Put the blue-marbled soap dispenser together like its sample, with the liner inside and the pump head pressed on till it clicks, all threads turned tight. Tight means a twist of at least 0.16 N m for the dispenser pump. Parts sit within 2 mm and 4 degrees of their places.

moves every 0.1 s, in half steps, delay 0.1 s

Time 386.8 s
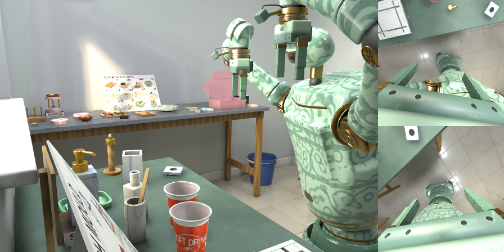C512 R543530520501600500493500600110e547495590 L561510444500600500493500600110e587492386

hold
R498518501500506500500
R492548501500516500500
R486574503500526500500
R484590503500530500500 L503498501
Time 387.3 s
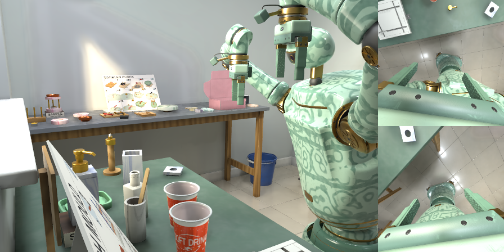C512 R541539520501600500504500600110e544500591 L561510443500600500493500600110e587492386

R484596502500532500500
R484594502500532500500
R485586501501530502500
R488572502501526502500
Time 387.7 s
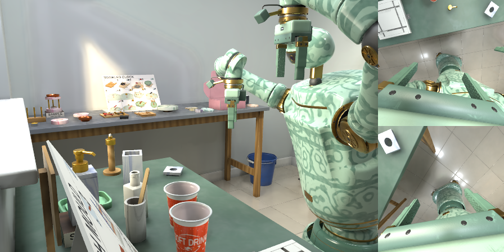C512 R537560520500600500527500596110e538512593 L561510444500600500493500600110e587492386

R491556503500520500500
R492542503500514500500
R496526501500508500500
R500510500498504501500
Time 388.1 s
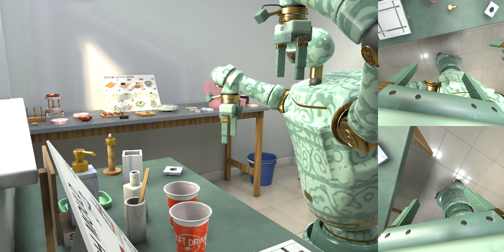C512 R535570521501600500538499592110e536518593 L561510444500600500493500600110e587492386

hold
hold
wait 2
R502496499
hold
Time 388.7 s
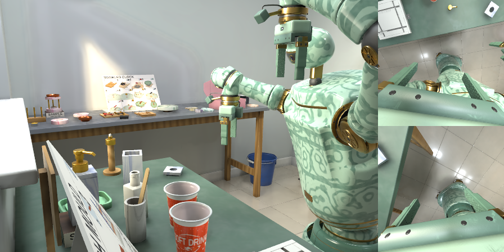C512 R535569521500600500539500592110e536518594 L561510444500600500493500600110e587492386

hold
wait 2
B502499502
B505499504
B508498506
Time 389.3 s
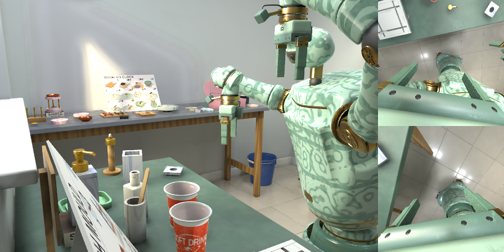C512 R534569520500600500538500592110e534518593 L561510443500600500492500600110e587492386

B510497508
B512496510
B514496512
B516496513
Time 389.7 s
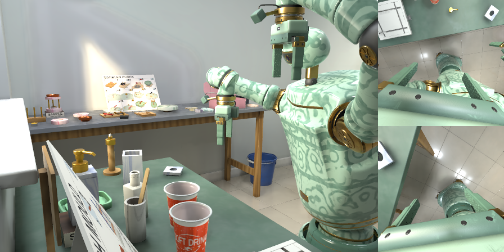C512 R530569519500600500536500593110e527518591 L558510442500600500490500599110e585492386

B518495515
B520495516
B521494517
B522494517
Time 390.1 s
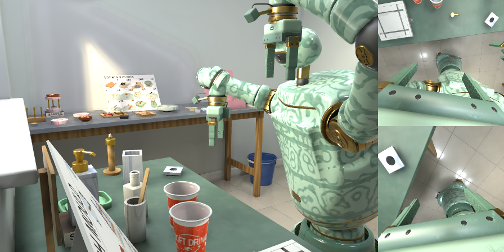C512 R521569515500600500532500595110e514518587 L553510440500600500485500599110e582492385

B522494518
B523494519
B523493520
B524493519
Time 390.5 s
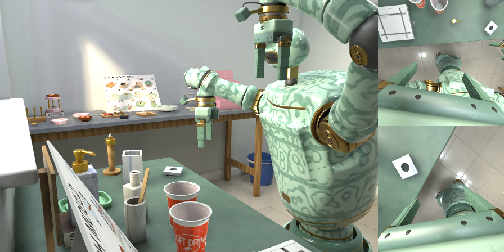C512 R511569510500600500526500596110e500518582 L547510437500600500480500598110e579492383

B523494519
B522494518
B522494518
B521494517
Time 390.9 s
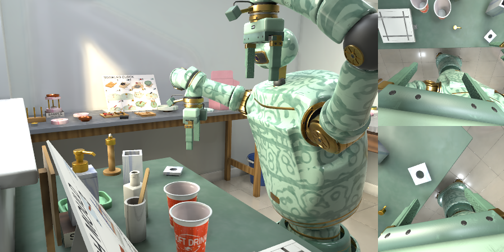C512 R500569504500600500521500598110e486518575 L540510433500600501474499597110e576492382

B519495516
B518495514
B516496513
B514496512
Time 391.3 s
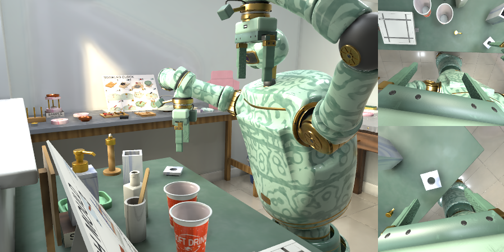C512 R492569499500600500516500599110e475518570 L536510430500600500470499595110e573492380

B512497510
B510497508
B507498506
B505499504
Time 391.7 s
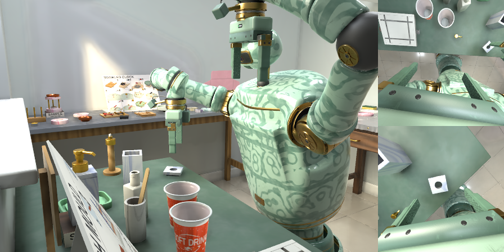C512 R487569496500600500513500599110e469518566 L533510428500600500467499594110e572492379

hold
hold
hold
hold
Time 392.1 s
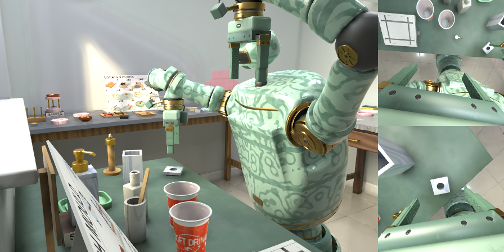C512 R487569495500600500513500599110e468518566 L532510428500600500467500594110e572492379

hold
R499524503500500500474 L474512499500492500460
R497548503 L446526496500484500460
R497552503 L423538493500476500460
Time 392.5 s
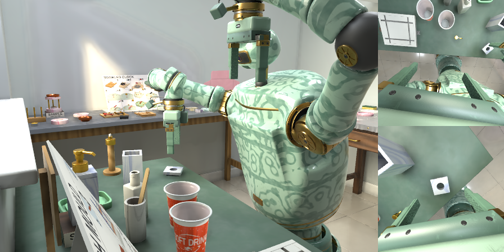C512 R487573495500600500513500599092e467521566 L529511427500600501463499593083e568493379

R500536500 L414544492500474500478
R503518501 L414544492500472500500
L413546493499472503500
L411546494499472503500
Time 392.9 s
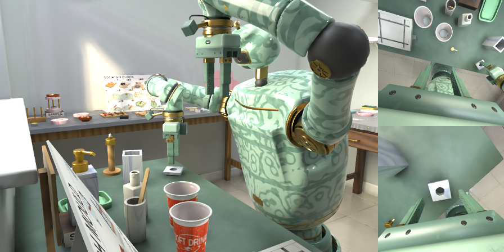C512 R486580495500600500513500599084e466524566 L510521425501600501446500584049e556497380

L411548494498472501500
L413548493500472500500
L414550492501472502500
L414552492499472503500
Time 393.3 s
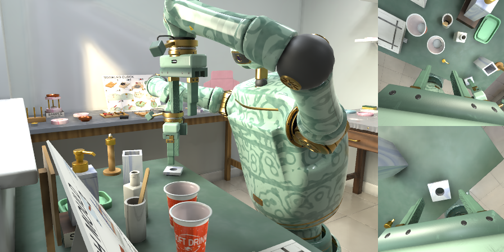C512 R486580496500600500513500599084e467523566 L491531424501600500430500571049e544502383

L417554493499474503500
L421558494499474503500
L430560493499474503500
L447560495499476503500
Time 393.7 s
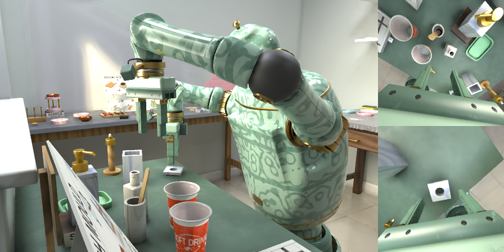C512 R486580496500600500513500599084e467523566 L474543422501600500417501556049e533509387

L467556497501482502500e473544501
L485546499501490502500
L496534499
L500518500
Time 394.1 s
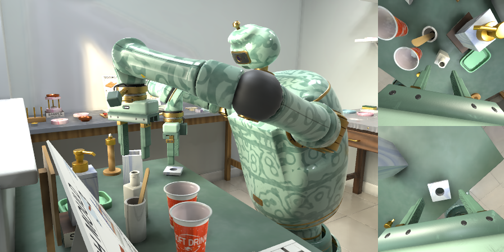C512 R486580495500600500513500599084e466524566 L467555421500600500411500546049e529516387

hold
L500498500500498500500
L503498501
L503498501
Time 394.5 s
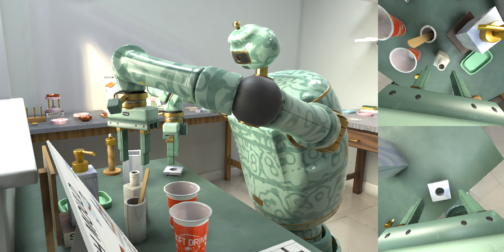C512 R486580496500600500513500599084e466524566 L467556421500600500411500546049e529517386

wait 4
L503498501
hold
hold
hold
L499510498
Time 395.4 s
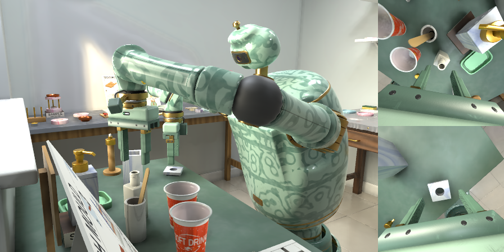C512 R486580496500600500513500599084e466524566 L467556421500600500411500546049e529517386

L497524497
L499534498
L502538499
L502534499
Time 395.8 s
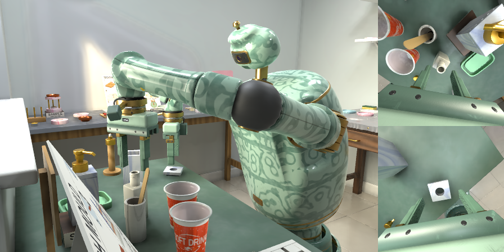C512 R486580496500600500513500599084e466524566 L467562421500600500411500546049e529521385

L502530499
L501518502
L501510502
hold
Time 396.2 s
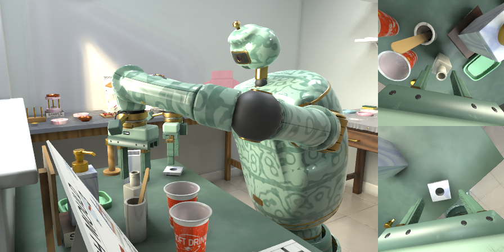C512 R486580496500600500513500599084e466524566 L467568421500600500411500545049e529524384

hold
L502498499500500500469
hold
hold
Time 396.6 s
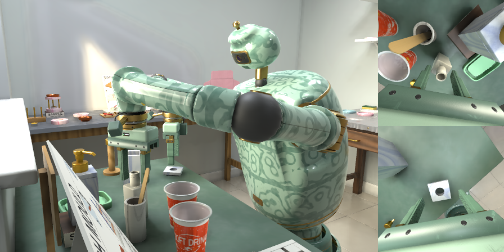C512 R486580496500600500513500599084e466524566 L467568421500600500411500545023e529524384

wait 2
L501498502500500500493
hold
L503498501500500500504
hold
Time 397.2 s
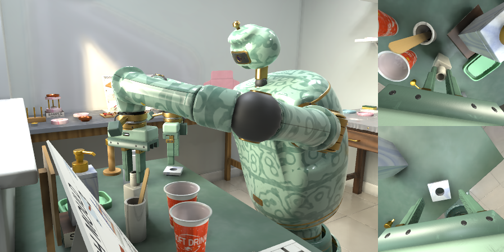C512 R486580496500600500513500599084e466524566 L467568421500600500411500546023e529524384

hold
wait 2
R499512498501502502500
R498524494501504502500
R499532496500504500500 L500500500
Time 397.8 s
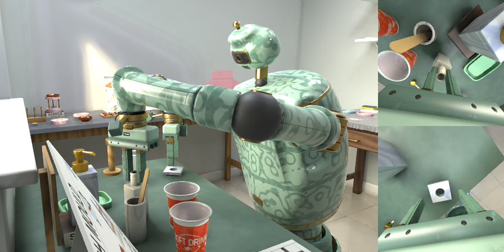C512 R486582495500600500514500599084e466525565 L467568421500600500411500545023e529524384

R500532500
R503530501
R502524499
R502516499
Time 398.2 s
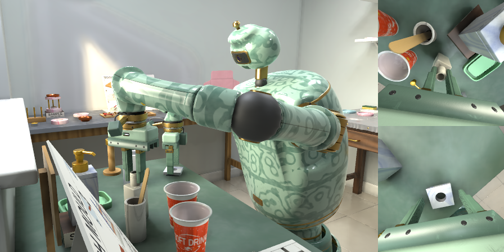C512 R486589495500600500516500599084e465529565 L467568421500600500411500545023e529524384

R501508502
hold
hold
R500498500500500500460
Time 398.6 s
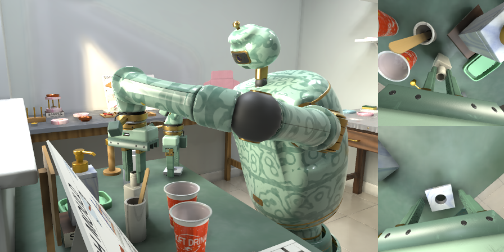C512 R486590495500600500515500599084e465529565 L467568421500600500411500545023e529524384

R500498500500500500460
R502500499500500500460
R502500499500500500490
R502500499500500500490
R501500502500500500490
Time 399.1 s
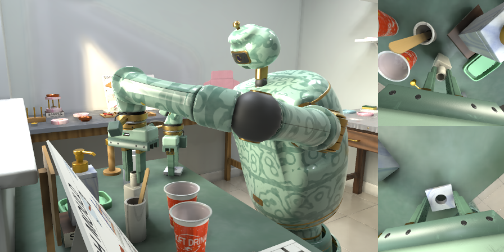C512 R486590495500600500515500599057e465529565 L467568421500600500411500545023e529524384

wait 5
R501466504500496500500 L501466502500504500500
R500432511500490500500 L500432506500508500500
R501420538500480500500 L498414530498514501500
R500428566500470500500 L492418556498522501500
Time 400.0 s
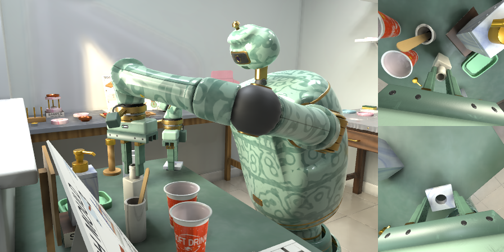C512 R485581497500600500510500599057e467523569 L467559422500600500413500549023e528516388

R497442575500468500500 L486424575500528500500
R495456570502470499500 L485432584500530500500
R499468556502476499500 L484440586501530502500
R500478540502484499500 L483444591501528502500
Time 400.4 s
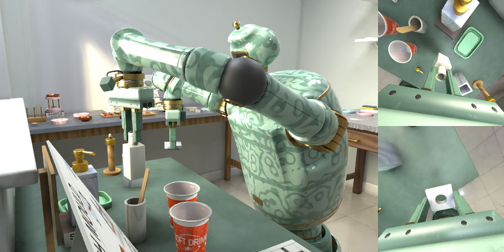C512 R484570512500600500488500599057e474518585 L464543438500600500425501566023e522506403

R499488522500492500500 L482448593500528500500
R501496508 L483454595500528500500
L483462595501528502500
L484472593501528502500
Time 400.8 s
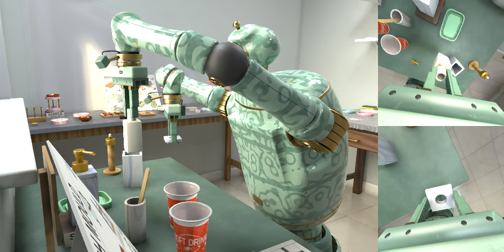C512 R484568516500600500483500598057e476518588 L459533458500600500440500580023e518499424

L486494581500524500500
L490518561500520500500
L494532532501512502500
L499532509e487522481
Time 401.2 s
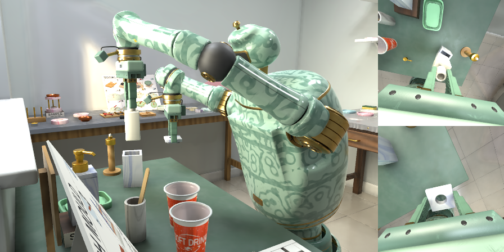C512 R484568516500600500483500598057e476518588 L456535474500600499455500589023e515501437

L500520500
L502506499500500500500
hold
hold
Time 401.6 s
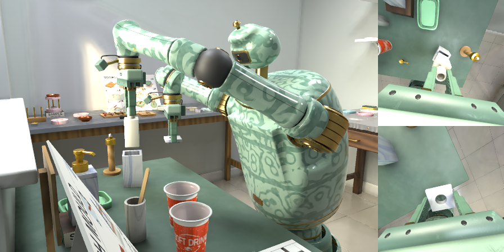C512 R484568516500600500483500598057e476518588 L456537474500600500455500590023e514503435

hold
hold
hold
L501510502
L499522504
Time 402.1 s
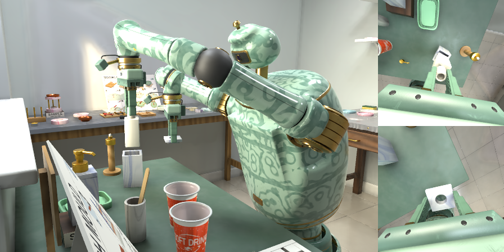C512 R484568516500600500483500598057e476518588 L456538474500600500455500590023e513504434

L499526503
L501524502
L502526499
L502532499
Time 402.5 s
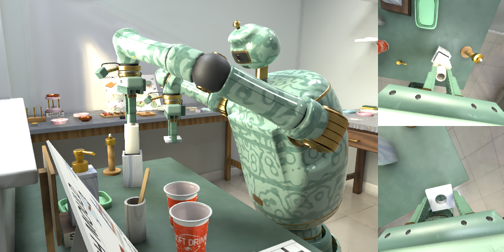C512 R484568516500600500483500598057e476518588 L456544474500600500455500590023e512507432

L503540501
L501552502500500500490
L500562500499500498500
L500554500
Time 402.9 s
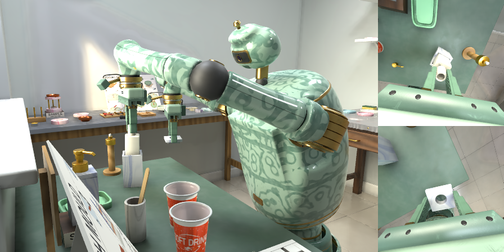C512 R484568516500600500483500598057e476518588 L456554474500600499455500590022e510512428

L503546501
L500552500
L502546499
L502538499
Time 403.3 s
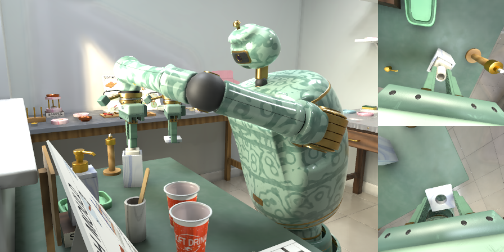C512 R484568516500600500483500598057e476518588 L456564474499600499455500589022e509518425

L503532501
L503526501
L503522501
hold
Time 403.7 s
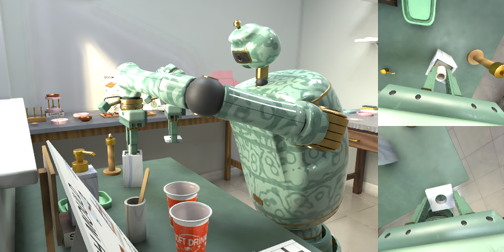C512 R484568516500600500483500598057e476518588 L456566474499600499455500589022e508519425

hold
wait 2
L503510501
L503502501499500498518
L503498501
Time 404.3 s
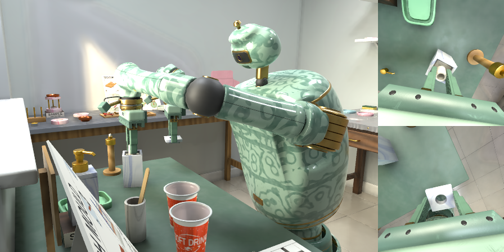C512 R484568516500600500483500598057e476518588 L456566474499600499455500589039e508520425

hold
hold
R499496496 L502492499
R481486477 L502464499
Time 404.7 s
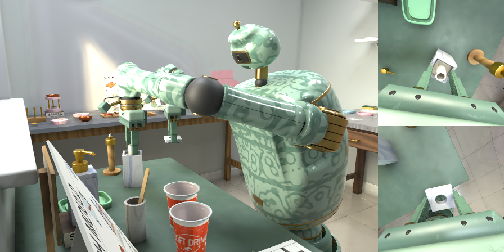C512 R484567516500600500483500598057e476518588 L456566474500600499455501589040e508519425

R463470456 L502434493e510466509
R449460440501500502500 L510420469e520460484
R440456432 L520422442
R436454427 L529432420
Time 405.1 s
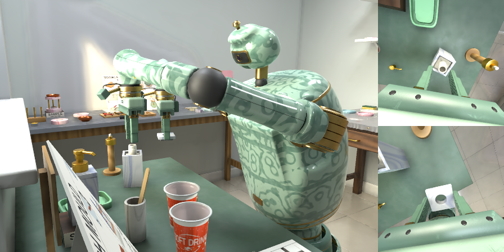C512 R475561505500600500483500598057e473512576 L457552470499600499455500590040e512510422

R435454425 L532444410
R433456426 L534452405
R433460426 L535456403
R433464426 L535462403
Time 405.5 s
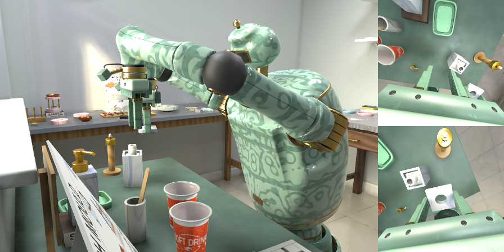C512 R460551487501600500483500598057e472506558 L465540448499600500456500590040e522503406

R436474427499498504500 L534466405
R446496438 L529470415
R460518453 L526474429
R477532476 L519480446
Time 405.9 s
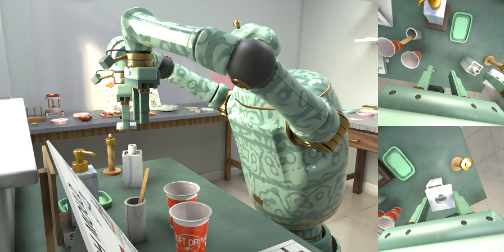C512 R450549475500600500482500598057e473505542 L471534432499600500455500590040e532500395

R491534493 L516486460
R498520501 L510492480
R503506501
hold
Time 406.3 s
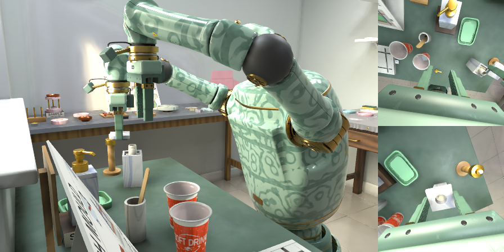C512 R448554472500600500482500598057e472508541 L474531425499600500456500590040e535499393

hold
hold
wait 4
R517500500500502500500
R534502501
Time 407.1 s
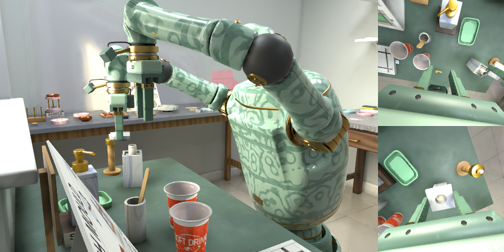C512 R448555473500600500482500598057e472508542 L473532425500600499455500590040e535499393

R537504502
R532506501
R525508499
R517508500
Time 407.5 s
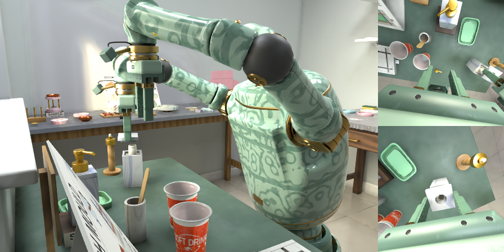C512 R455556473499600500483500598057e471508544 L473532425500600499455500590040e535499393

R511510500
R504512501500502500500
R500512500
R500512500
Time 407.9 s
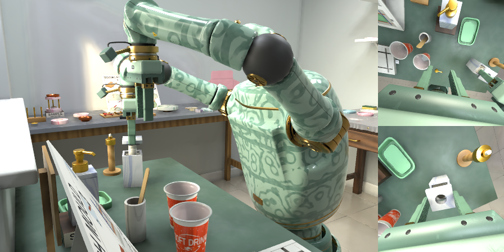C512 R457558473499600500483500599057e470510544 L473532425500600499455500590040e535499393

R503508501
hold
hold
hold
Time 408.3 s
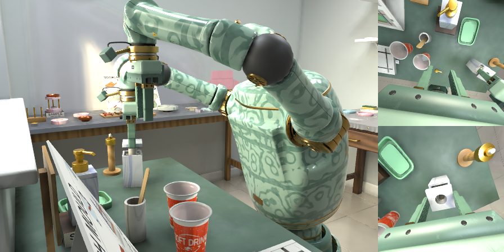C512 R457560473499600500483500599057e470511544 L473532425500600499455500590040e535499393

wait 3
R500500500
hold
R501504502
R503506501
R503510501
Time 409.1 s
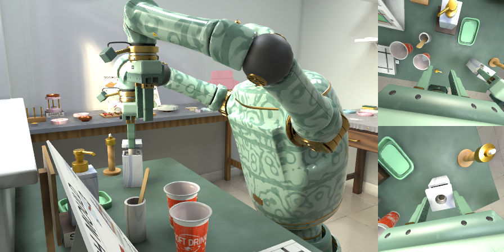C512 R457561473499600500483500599057e470511545 L473532425500600499455500590040e535499393

R502514499
R500514500
R500514500
R501512502
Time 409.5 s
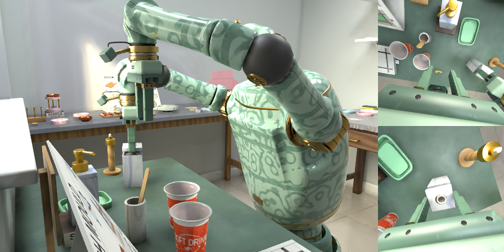C512 R457564473499600500483500599057e469513545 L473532425500600499455500590040e535499393

R503510501
R502506499
R502504499
hold
